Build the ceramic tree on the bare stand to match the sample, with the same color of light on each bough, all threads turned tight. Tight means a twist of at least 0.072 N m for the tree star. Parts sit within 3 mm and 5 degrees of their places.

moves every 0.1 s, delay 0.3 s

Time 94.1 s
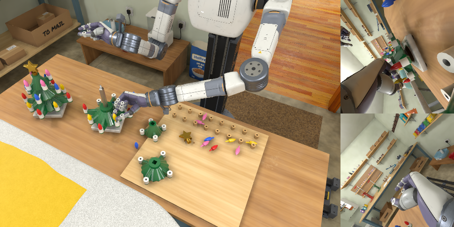C548 R410636486402500482482500598012t515528625i515565625m506544574r490540566l478539559e484687530 L449686413428526435567499426004t515467625i516441626m506456571r490460563l479461557e576643422

L501510502t500497500
L500510501
L500511501
L500508500t500498499
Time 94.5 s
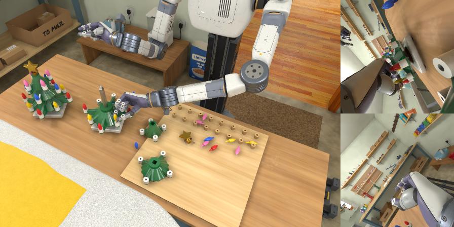C548 R410636485402500482482500598012t515528625i515565625m506544574r490540566l478539559e484687530 L449687413428526436567501426004t515467624i516441626m506456572r490460564l478461558e577645422

hold
hold
L500500500
Lr500500501
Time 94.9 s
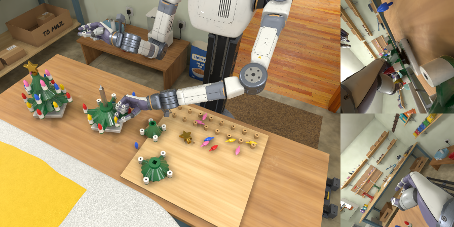C548 R410636486402500482482500598012t515528625i515565625m506544574r490540566l478539559e484687530 L449691413428526436567501426004t515467625i516441626m506456572r490460564l478461558e577650425

Lm500500501
L500501500
L500502500
hold
hold
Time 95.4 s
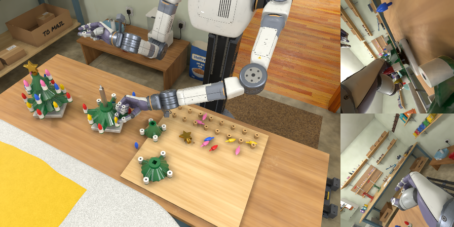C548 R410636485402500482482500598012t515528625i515565625m506544574r490540566l478539559e484687530 L449691413428526436567501426004t515467624i516441626m506456573r490460565l478461558e577651426

L500501500
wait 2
R500492500500499501500 Lt500499500i500501500
R500485500500497502500 L500499501t501500500i500499500
R503485499501492505500 L506492506t500502500i500498500e502482487
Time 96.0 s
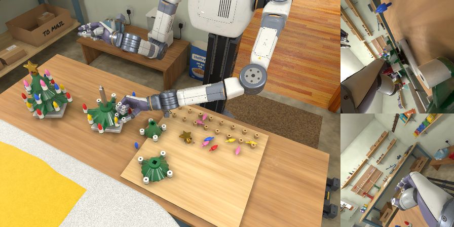C548 R410636486402500482482500598012t515528625i515565625m506544574r490540566l478539559e484687530 L449692413428526436567501426004t514467624i516441626m506456573r490460565l478461558e578652426

R506492497501487509500 L512486511t500504500i499496500e506469479
R511498495502484512500 L518482511504495502500t500506500i499493500e508465477
R514501493501482513500 L521483508508491503500t500503500i499495499m500500501r500500501l500500501
R515504491502482513500 L526482503511486504500i500497499
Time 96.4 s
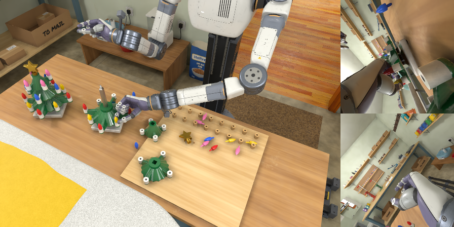C548 R410632485402497478478500598012t515528625i515565625m506544574r490540566l478539559e483687530 L450691414428526436567501426005t515468624i516440626m506456573r490460565l478461558e578650425

R515505490502482512500 L532481499512485503500
R516506489502482512500e491493543 L537478498513483504500t501499500
R517506489502482512500 L539477496513484504500
R517507489501482513500 L540476495513484504500l501500501e529491491
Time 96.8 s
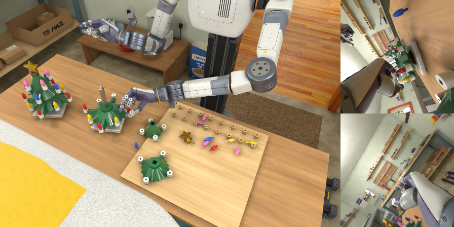C548 R415632482411483457457492590012t515528625i515565625m506544574r490540566l478539559e482688546 L458684417434529431574509433012t514472624i515435625m506456574r490460566l478461559e582639418

R517507489501482513500 L541476493513484504500e530491492
R517508488502482513500 L542475493513483504500e530491493
R517508488502482513500 L543476492513483504500e531494495
R517508488502482512500 L543476492512483504500e531494496
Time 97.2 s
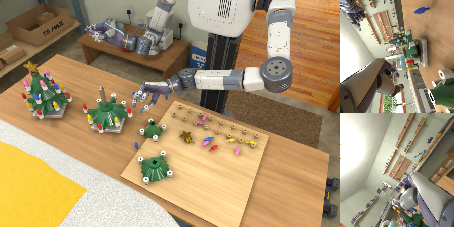C548 R422633477428471437440482578012t515528625i515565625m506544574r490540566l478539559e479685561 L473676415448539424585523453012t515472624i515434625m506456574r490460566l479461559e593635413

R516508487503482512500 L543476491512483504500e531495498
R517508487503482513500 L544475490512483505500e531491498
R515508488503483512500 L542477490512485504500
R511506492502489508500 L528484493508490503500
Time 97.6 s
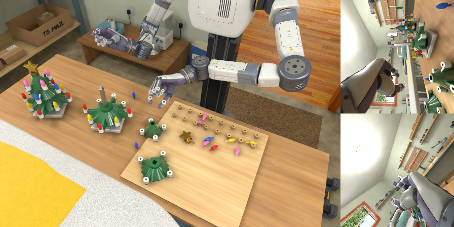C548 R430636472451462422427469561012t515528625i515565625m506544574r490540566l478539559e472679572 L490667413462550422591534478011t515471624i515434625m506456574r490460566l479461560e605632411

R504503496501495503500 L512493497
hold
hold
hold
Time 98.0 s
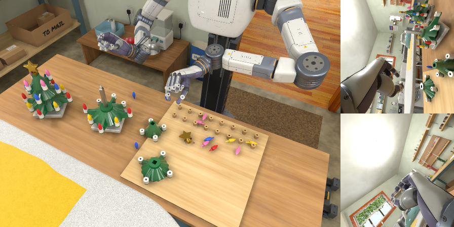C548 R437639467474460412422455543012t515528625i515565625m506544574r490540566l478539559e465672578 L506659409474560424591540501011t515471624i515434625m506456574r490460566l479461560e616629411

hold
R507502495501494505500 L517491496505493501500
R513505490503487510500 L534482492510487503500
R517508486504483513500 L545475489512484504500
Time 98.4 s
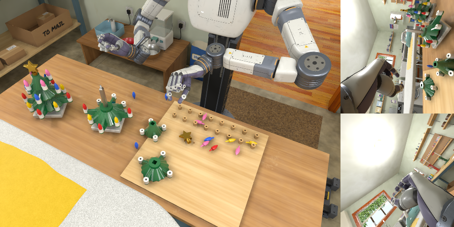C548 R437639466475460412421455543012t515528625i515565625m506544574r490540566l478539559e465672578 L506659409475560424591541502011t515471624i515434625m506456574r490460566l479461560e616629411

R518508486504482513500 L546475489513484504500e533484503
R518508486504482513500 L546475488513483504500e531482504
R517508485505483513500 L546476488513483504500e533481506
R517508485505483513500 L545477488513484504500e532482509
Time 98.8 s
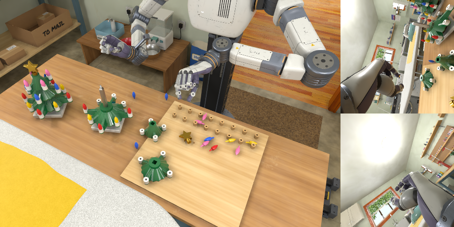C548 R441641463491461408422446531012t515528625i515565625m506544574r490540566l478539559e459668578 L517654407482567428589542517011t515471624i515434625m506456574r490460566l479461560e623627411

R517508485505483513500 L546476488513483504500e536480509
R518508485506484514500 L546476487513483504500
R517508485506484514500 L546476487513483504500
R518507484507484514500 L546476487513483504500
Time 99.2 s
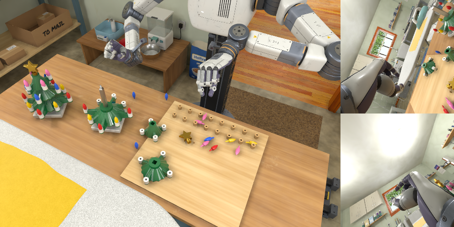C548 R449644458518467407427432510012t515528625i515565625m506544574r490540566l478539559e451662576 L535645403492578438580542543011t515471624i515434625m506456574r490460566l479461560e636620414

R518507484507484514500 L545477488512484504500
R519507484508485515500 L544477488512484504500
R519507484508486515500 L545477487513484504500
R518507484508486515500 L544478487513484504500e527484521
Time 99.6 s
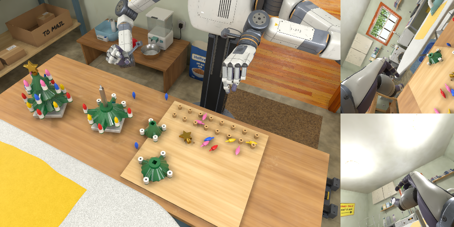C548 R457648452543480412441420489012t515528625i515565625m506544574r490540566l478539559e444656572 L553636398500588452565537567011t515471624i515434625m506456574r490460566l479461560e650613419

R519507484508486515500 L544478486513483504500
R519507484509487516500 L543479487513483504500
R520508484510488516500 L542480488513484504500
R520507483510488516500 L540480488513484504500
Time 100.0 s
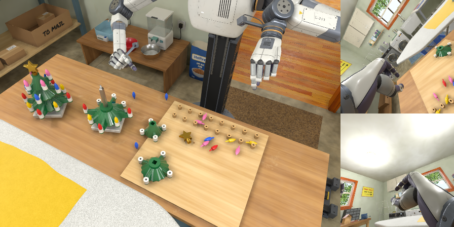C548 R465651446561498421461412472012t515528625i515565625m506544574r490540566l478539559e438651566 L570628394503595467547527584011t515471624i515434625m506456574r490460566l479461560e662608427

R520507483510489516500 L537482489513484504500
R521507483510490516500 L530486490512485503500
R521508483511490517500 L523490492511486503500
R522507483511490517500 L513494495507491502500
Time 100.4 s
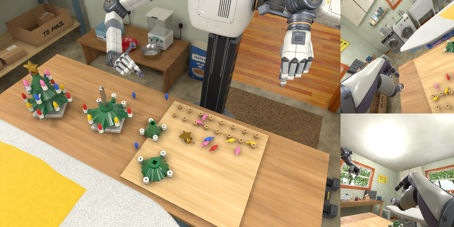C548 R473655440572521434486411456012t515528625i515565625m506544574r490540566l478539559e433646558 L586620390503599485526514596011t515471624i515434625m506456574r490460566l479461560e669604434

R521507483511491518500
R522507484511493518500
R523508484511493518500
R523508483511494518500
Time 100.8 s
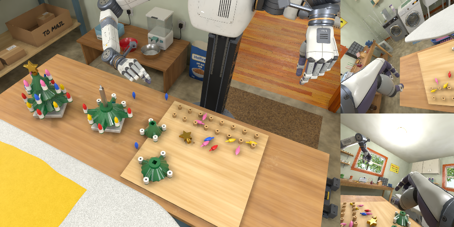C548 R481659434573545448512418444012t515528625i515565625m506544574r490540566l478539559e429639548 L595616388500600500509500600011t515471624i515434625m506456574r490460566l479461560e670603435

R523508483511495518500 L500500500
R523508483511496519500
R523508484511497519500
R523508484511498519500
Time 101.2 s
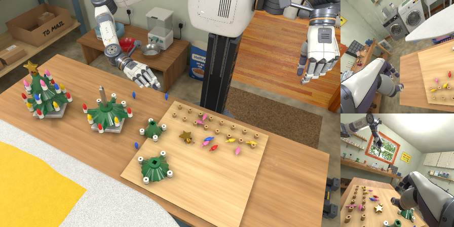C548 R490663428564568463535432435012t515528625i515565625m506544574r490540566l478539559e426629535 L596615388500600500508500600011t515471624i515434625m506456574r490460566l479461560e670603435

R523508484511499519500
R524509484511499520500
R523509484511500520500
R523510484510501520500
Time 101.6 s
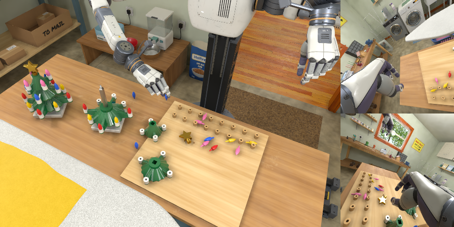C548 R498667422546586477552453429012t515528625i515565625m506544574r490540566l478539559e426611518 L596615388500600500508500600011t515471624i515434625m506456574r490460566l479461560e670603435

R522510484509502520500
R522510485509503519500
R524511483508503517500
R532517478505502511500
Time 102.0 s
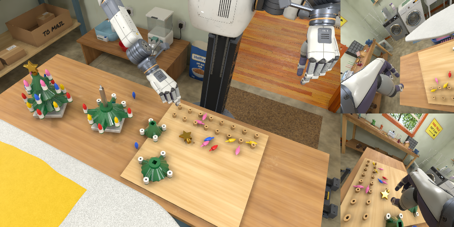C548 R506671417522597490561478424012t515528625i515565625m506544574r490540566l478539559e441585495 L596615388500600500508500600011t515471624i515434625m506456574r490460566l479461560e670603435

R541523471
R546528468
R546529467e540535470
R547530468e536541474
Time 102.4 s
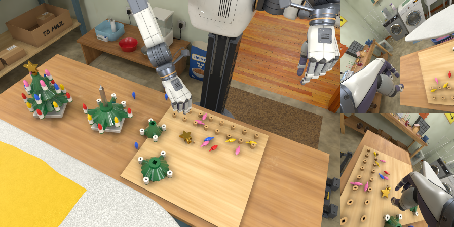C548 R514676410501600500561499421012t515528625i515565625m506544574r490540566l478539559e468570478 L596615388500600500508500600011t515471624i515434625m506456574r490460566l479461560e670603435

R546531469e533547477
R540531473e530546482
R531530478499500500500e522544488
R518526486e512535494
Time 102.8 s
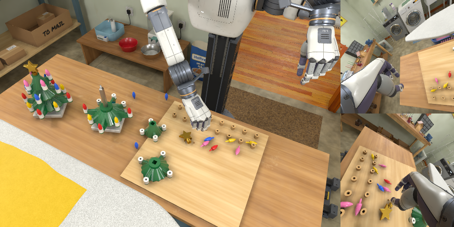C548 R532686398500600501561501421012t515528625i515565625m506544574r490540566l478539559e484582466 L595615388500600500508500600011t515471624i515434625m506456574r490460566l479461560e670603435

R508521494e504526497
R501512499
hold
hold
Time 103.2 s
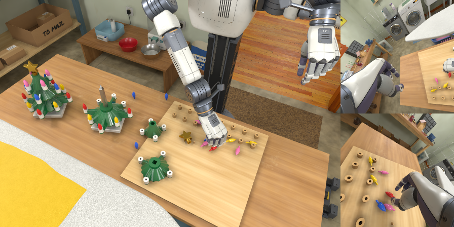C548 R545698389500600501561500421012t515528625i515565625m506544574r490540566l478539559e493599461 L596615388500600500508500600011t515471624i515434625m506456574r490460566l479461560e670603435

hold
R500505499
R500511499500501500500
R500514500
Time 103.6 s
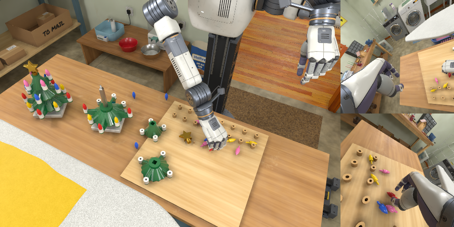C548 R545701389500600500561500421012t515528625i515565625m506544574r490540566l478539559e493602460 L596615388500600500508500600011t515471624i515434625m506456574r490460566l479461560e670603435

R500512500
R500508500
hold
hold
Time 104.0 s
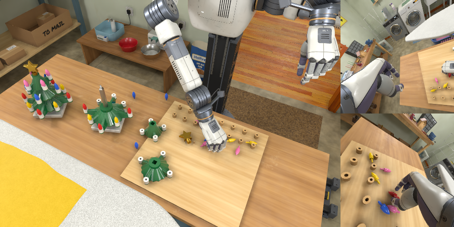C548 R545705388500600500560500420012t515528625i515565625m506544574r490540566l478539559e494605460 L596615388500600500508500600011t515471624i515434625m506456574r490460566l479461560e670603435

R500502500
Ri499501500
Rt500506500i500496500
hold
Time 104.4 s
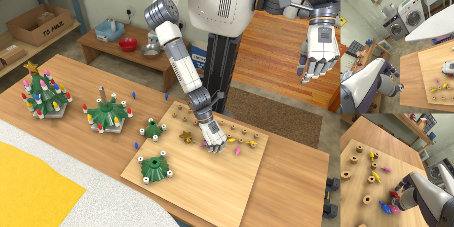C548 R545706388500600500560500420012t515528625i516565625m506544574r490540566l478539559e494606460 L596615388500600500508500600011t515471624i515434625m506456574r490460566l479461560e670603435

Ri500495500
Rt502518495i502486496m500500499r500500499l501501499
Rt504531488i505473488m500500497r500500497l501501498
Rt503530487i505473487l501501497
R500496500t502521492i503481492m500500497r500500497
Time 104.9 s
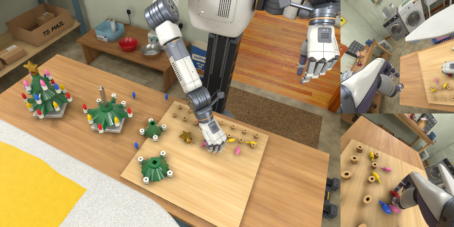C548 R545705389500600500560500420006t515531625i516560625m506544574r490540566l478539559e494606460 L595615388500600500508500600011t515471624i515434625m506456574r490460566l479461560e670603435

R500485500t501512496i502490496m500500497r500500497l500500498
R496470501t501505499i501495499m500500497r500500497l500500498
R490457506t501500500i500501500m500500497r500500497l500500498
R480454511500501499500t501501500i500499500m500500497r500501498l500501498
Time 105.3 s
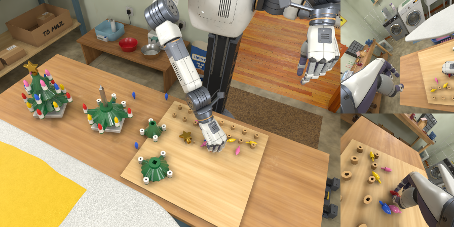C548 R545705389500600500561500420002t515535624i516558625m506544571r490540563l479540556e494606460 L596615388500600500508500600011t515471624i515434625m506456574r490460566l479461560e670603435

R472460516500501497500m500500499r500501500l500501500
R468470518501503494500i500496499m500499501r500501501l500500502
R467478518502506489500t500503499i500497499
R468483517502508484500m500500502r500500501
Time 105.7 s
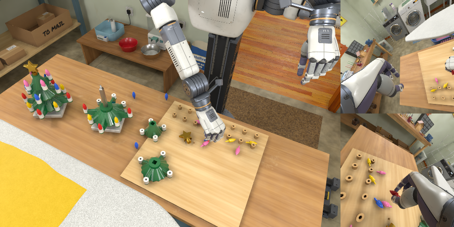C548 R540690391501600500560499420004t515533625i516560625m506544567r490541560l479540554e491592462 L596615388500600500508500600011t515471624i515434625m506456574r490460566l479461560e670603435

R467486518502510482500m500500502r500500501
R465489519502510481500t500504499i501495499e438518532
R464490519502510481500t500507498i501492498m500500499e441522536
R464492519502510481500t500508498i501491497m500500497r499501498l500500498
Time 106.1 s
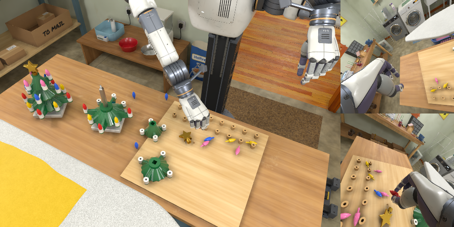C548 R529681398516599500552492415004t515533624i516560625m506544569r490541561l478540556e473585469 L596615388500600500508500600011t515471624i515434625m506456574r490460566l479461560e670603435

R464492520502509482500t501507498i501493498r499500497
R464494521502509482500t501506499i501495499m500500497r500500497
R463495521501510481500i501496499m500501499r500500499
R463496521501510481500t500504499i500496499
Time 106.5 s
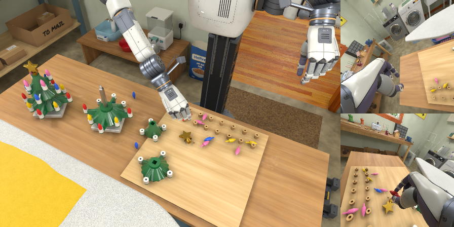C548 R516677405540592499537482409003t515534624i516559625m506544568r490542561l478540555e450593483 L596615388500600500508500600011t515471624i515434625m506456574r490460566l479461560e670603435

R463497521502510481500t500503499i500497499m500500502r500500501l501500501
R463497521502510481500r500500502
R464499521502510481500t500502499i500498499m500499503r500500503l501500502
R463499521501510482500m500500503
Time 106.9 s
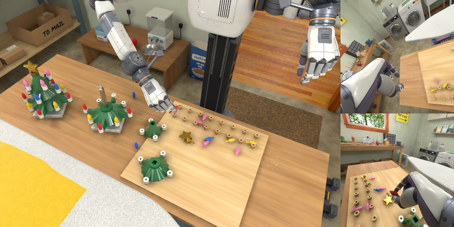C548 R502674413560579493520477405004t515534625i516559626m506544566r490541559l478540554e433607502 L595615388500600500508500600011t515471624i515434625m506456574r490460566l479461560e670603435

R463500522501510482500r500499502l500499502
R463501522502510482500t501505499i501495499
R464502521502509481500t501509498i501491497m500500499r500500499l500500499
R464502521501509481500t502511497i502489496m500500497r500500497l501501498
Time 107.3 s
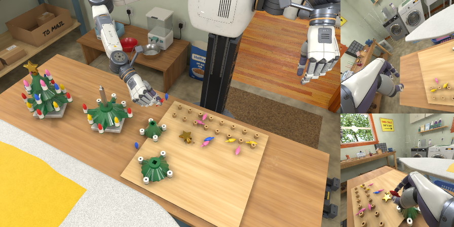C548 R489673421576563485501476403004t515533624i516560625m506544570r490541562l479540556e426621522 L596615388500600500508500600011t515471624i515434625m506456574r490460566l479461560e670603435

R464503521501510481500t501510498i501491497
R464504522501510482500t501509498i501493498m500500497r500500497l501501498e504516533
R465505522502510481500t501508498m500500497r500501497l500500498e505514531
R466506522502510481500t501506498i501494498m500500497l500500498e506513528
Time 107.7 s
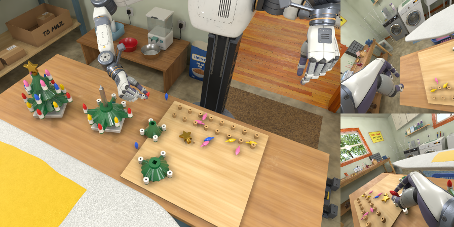C548 R475672429587543476483480403003t515534624i516558625m506544569r490541561l479540555e426630538 L596615388500600500508500600011t515471624i515434625m506456574r490460566l479461560e670603435

R466506521502510481500t501504499i501496499m500500499l500501499
R467507520501510482500t500503499m500500501r500500501l500500501
R469507519501510482500i500497499m500500503r500500503l500500502
R467509521501508485500t500503499i500498499m500500503l500499503
